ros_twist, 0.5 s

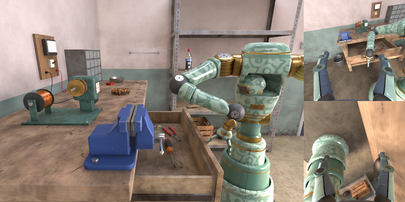R 283 -161 775, 0 -28 -96, 1 -96 28, 83, tips 0 -50 96, 0 50 97. L 331 125 1152, 21 -96 -21, -97 -18 -17, 83, tips 0 50 96, 0 -49 97. Camera 992 -191 1162, -90 -33 -27, -34 94 0

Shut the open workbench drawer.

right_twist: {linear: {x: 0.045, y: -0.125, z: -0.013}, angular: {x: -0.29, y: -0.01, z: 0.00}}
right_gripper: {position: 0.083}
right_thumb: {thumb_x: 0.000, thumb_y: 0.000, thumb_z: 0.000}
right_index: {index_x: 0.000, index_y: 0.003, index_z: -0.003}
left_twist: {linear: {x: 0.000, y: 0.000, z: 0.000}, angular: {x: 0.00, y: 0.00, z: 0.00}}
left_gripper: {position: 0.083}
left_thumb: {thumb_x: 0.000, thumb_y: 0.000, thumb_z: 0.000}
left_index: {index_x: 0.000, index_y: 0.000, index_z: 0.000}
